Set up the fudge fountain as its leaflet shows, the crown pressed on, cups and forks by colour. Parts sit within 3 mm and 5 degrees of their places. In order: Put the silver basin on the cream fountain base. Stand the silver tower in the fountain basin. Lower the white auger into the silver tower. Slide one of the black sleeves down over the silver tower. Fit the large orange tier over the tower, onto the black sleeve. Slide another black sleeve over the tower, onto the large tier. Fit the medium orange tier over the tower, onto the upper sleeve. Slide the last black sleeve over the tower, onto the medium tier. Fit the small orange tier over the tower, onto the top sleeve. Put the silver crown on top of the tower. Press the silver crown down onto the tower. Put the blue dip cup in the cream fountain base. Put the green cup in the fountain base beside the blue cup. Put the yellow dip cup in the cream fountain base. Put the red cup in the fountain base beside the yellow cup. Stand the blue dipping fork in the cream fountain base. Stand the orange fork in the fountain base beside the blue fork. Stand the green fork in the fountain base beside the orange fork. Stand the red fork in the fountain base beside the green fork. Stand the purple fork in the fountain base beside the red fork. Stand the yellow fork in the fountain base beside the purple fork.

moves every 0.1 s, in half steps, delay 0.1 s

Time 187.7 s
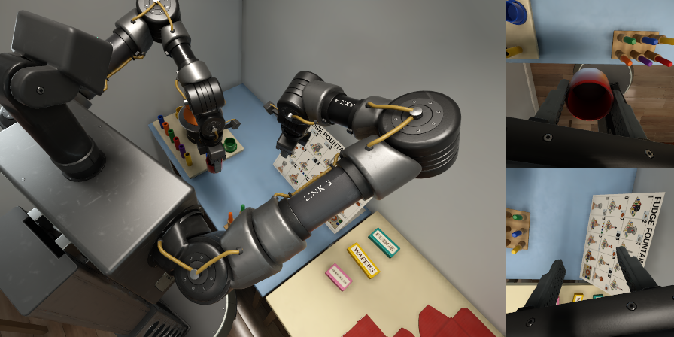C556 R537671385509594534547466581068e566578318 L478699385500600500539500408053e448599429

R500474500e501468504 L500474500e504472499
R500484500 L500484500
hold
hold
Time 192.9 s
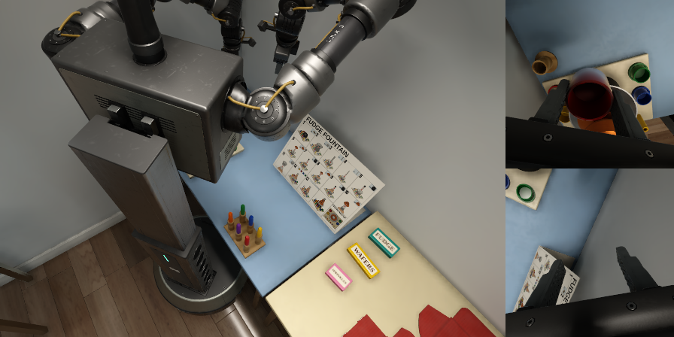C556 R534666472500594535524466591068e579574416 L487715514500600499505499400053e437614494

L436586552502534499500e463576521
L428588540502534499500e454570517
L424588531502534499500e451570517
L421588523500532500500e448570512
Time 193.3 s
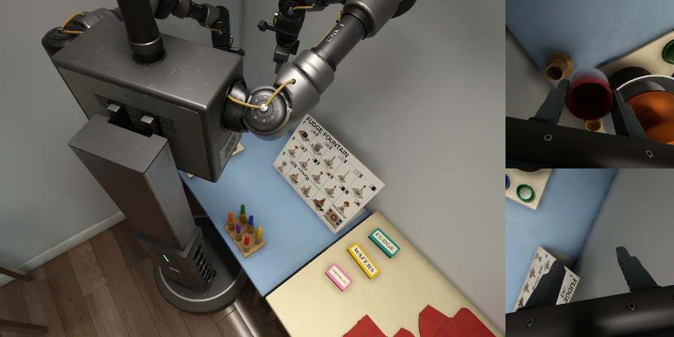C556 R533666472500594535524466591068e579574416 L473733523500600500482500402053e428629497

L419586517500532500500e448560509
L419584512500532500500e447560505
L415586508500534500500e448560502
L419584505500532500500e452560497
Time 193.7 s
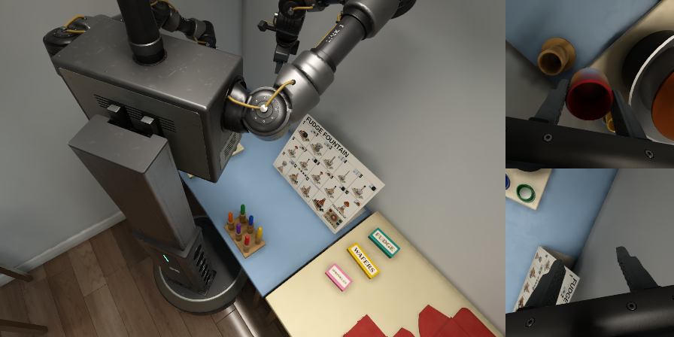C556 R534666472500594535524466591068e579574416 L457751526500600499460499408053e418641498

L423582502500530500500e455558492
L434574499502528499500
L452560501502522499500
L471548500500516500500
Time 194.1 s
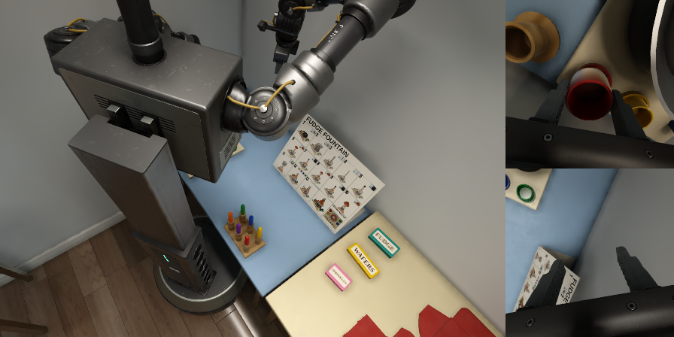C556 R533666472500594535524466591068e579574416 L443766527500600500443500418053e411652497

L488534501
L497522499
hold
L500502500
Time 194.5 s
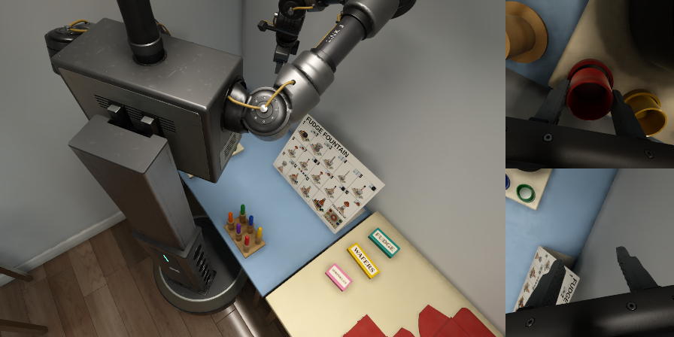C556 R534666472500594535525466591068e579574416 L442771527500600499440500420053e412656494

L500500500
hold
hold
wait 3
L501500497
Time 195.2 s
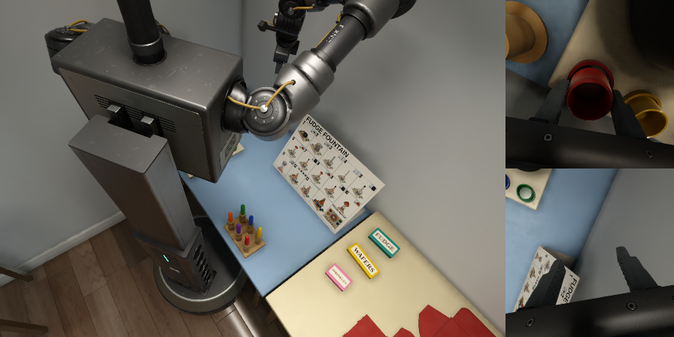C556 R534666472500594535524466591068e579574416 L442771527500600499440500420053e412657494

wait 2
L500498500
hold
L498500501
L497506499
L499510498
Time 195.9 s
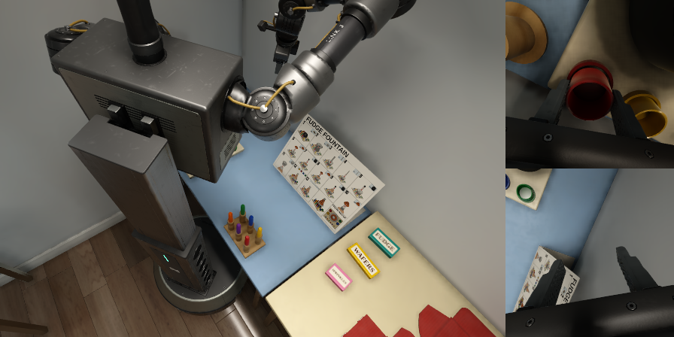C556 R534666472500594535524466591068e579574416 L442771527500600499440500420053e412657494

L499514498
L500514500
L500512500
L501508502
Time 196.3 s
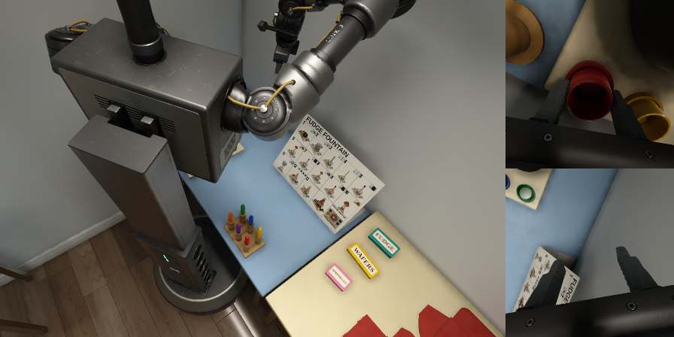C556 R534666472500594535524466591068e579574416 L442774526500600499440500420053e414660493

hold
hold
hold
L499500498500500500515
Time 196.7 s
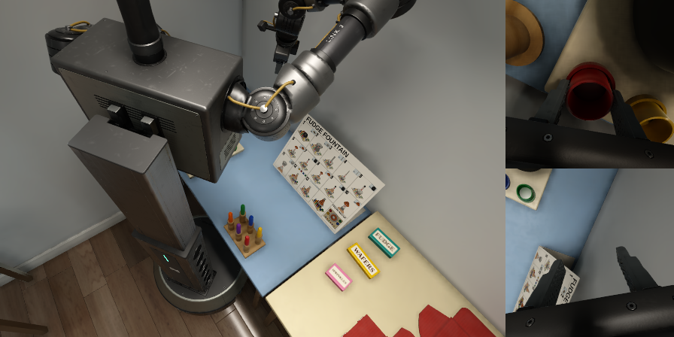C556 R534666472500594535524466591068e579574416 L442775527500600500440500420053e414660492

hold
hold
hold
L500492500
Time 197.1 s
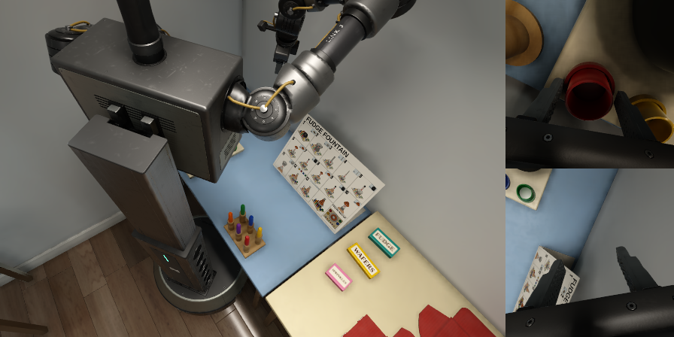C556 R534666472500594535524466591068e579574416 L442775526500600500440500420068e414660492

L500480500
L501458502
L503438501
L518426502
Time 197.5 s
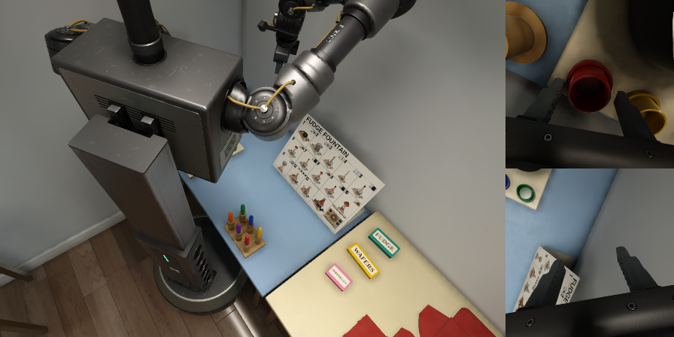C556 R534666472500594535524466591068e579574416 L442767527500600500440500420068e410653496

L544428504
L573434503
L593442501
L601448495
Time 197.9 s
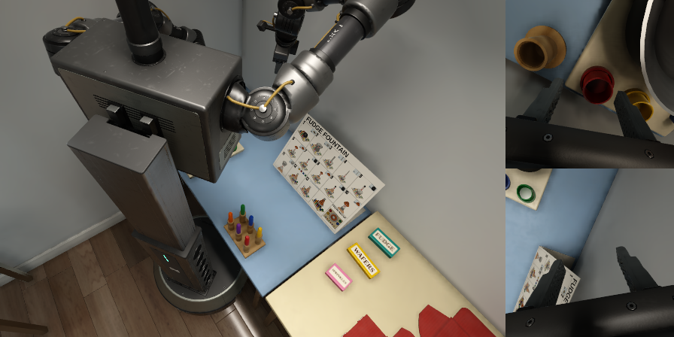C556 R533666472500594535524466591068e579574416 L454754527500600500440500420068e417644498

L603450487
L599452471
L592452453501500502500
L579454435
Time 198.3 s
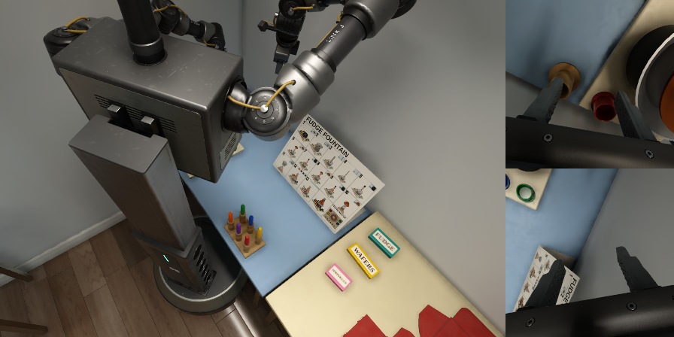C556 R534666472500594535524466591068e579574416 L474744522500600500440500420068e432639494

L568456419
L553460408
L542464398
L529466395
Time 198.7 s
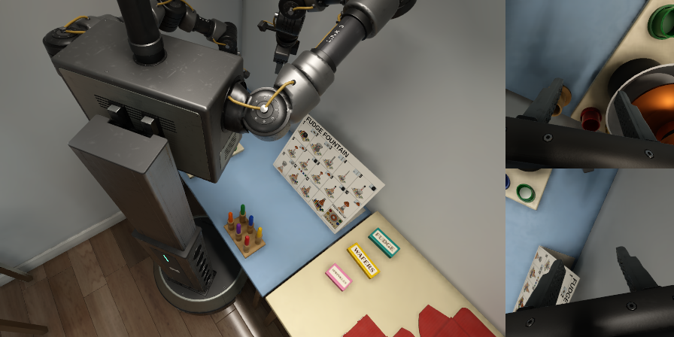C556 R534666472500594535524466591068e579574416 L486736504499600500440500420068e436633493

L521468393
L517470401
L517476415
L516482435
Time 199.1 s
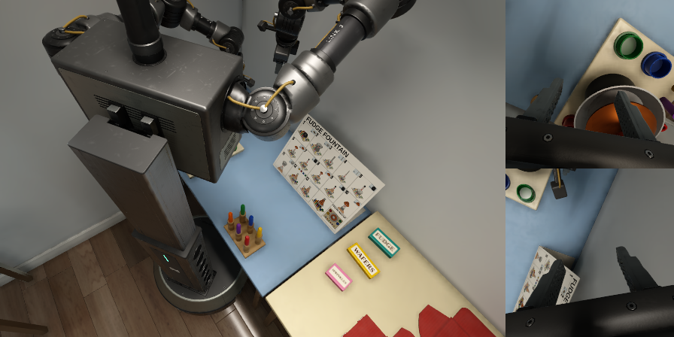C556 R533666472500594535524466591068e579574416 L490730484500600500440500420068e438630492

L515488458
L510492479500500500500
hold
hold
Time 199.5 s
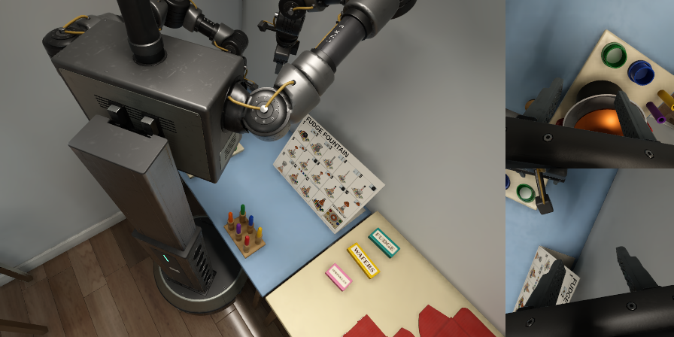C556 R534666472500594535525466591068e579574416 L492728478500600500440500420068e441629491

hold
hold
hold
B494500501
B485500502
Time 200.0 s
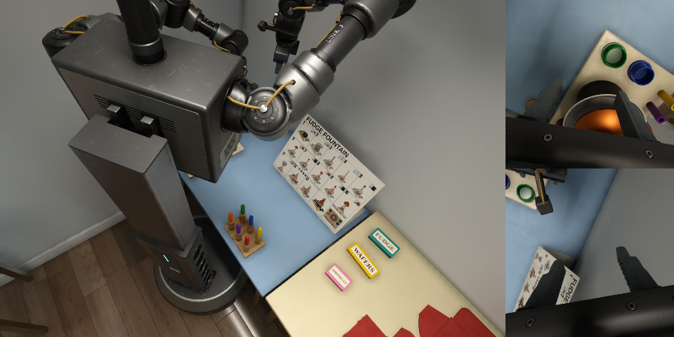C556 R534666472500594535524466591068e578574415 L492728478500600500440500420068e441629490

B475500503
B465500505
B455500506
B447500507
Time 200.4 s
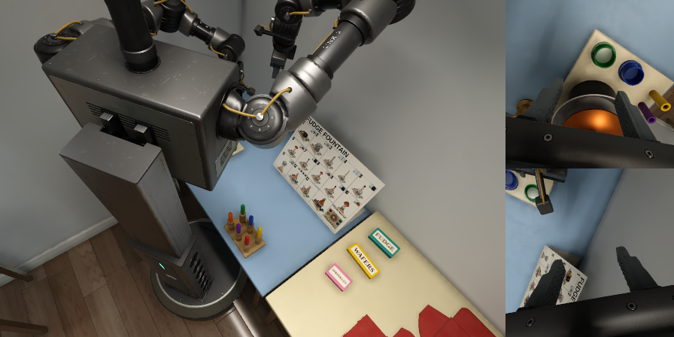C556 R528667462499594535524466591068e572574403 L487728468500600500441500419068e434629477

B442499508
B438499509
B433499508
B433500507
